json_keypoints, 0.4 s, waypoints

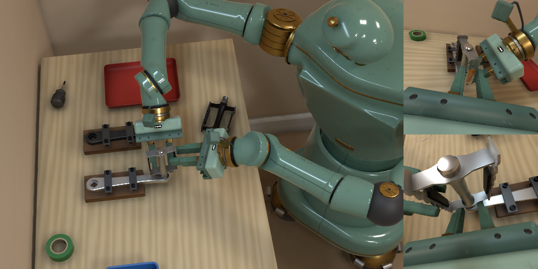R 616 -268 846, 49 49 -72, 71 -70 1, 27. L 597 -235 906, 41 -83 -38, -90 -44 1, 21. Camera 1229 377 2216, -44 -38 -81, -62 78 -2
{"right": {"points": [557.7, -326.7, 932.3, 599.9, -251.3, 845.8, 633.1, -283.9, 846.1]}, "left": {"points": [548.4, -135.1, 951.0, 579.0, -244.0, 905.8, 616.0, -225.6, 905.5]}}

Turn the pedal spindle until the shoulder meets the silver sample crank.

{"right": {"points": [553.5, -314.7, 931.5, 609.4, -251.4, 844.8, 628.9, -276.1, 845.1]}, "left": {"points": [559.4, -128.2, 950.6, 581.9, -238.6, 904.7, 619.2, -223.6, 904.4]}}
